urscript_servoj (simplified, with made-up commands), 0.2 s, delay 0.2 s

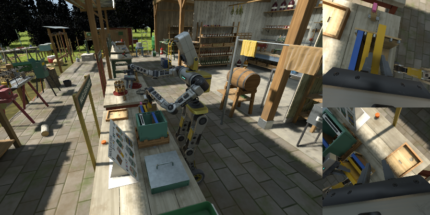R joints 70 39 -41 69 -100 95 -38, 588 -255 358, 24 43 -87, 86 -51 -1, 32. L joints 49 -1 -59 84 -123 79 -25, 414 -157 208, 0 -55 -83, -100 1 0, 21. Torso joints 475. Base. Camera 657 1280 901, -22 -86 -46, -97 26 -1
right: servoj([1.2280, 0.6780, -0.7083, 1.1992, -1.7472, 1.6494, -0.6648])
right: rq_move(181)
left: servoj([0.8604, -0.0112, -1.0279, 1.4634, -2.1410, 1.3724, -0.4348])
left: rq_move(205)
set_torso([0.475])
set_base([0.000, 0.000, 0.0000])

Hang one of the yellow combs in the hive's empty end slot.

right: servoj([1.2281, 0.6782, -0.7084, 1.2001, -1.7473, 1.6497, -0.6641])
left: servoj([0.9792, -0.0375, -0.9629, 1.5261, -2.0708, 1.5047, -0.3419])
left: rq_move(255)
set_base([0.000, 0.000, 0.0001])
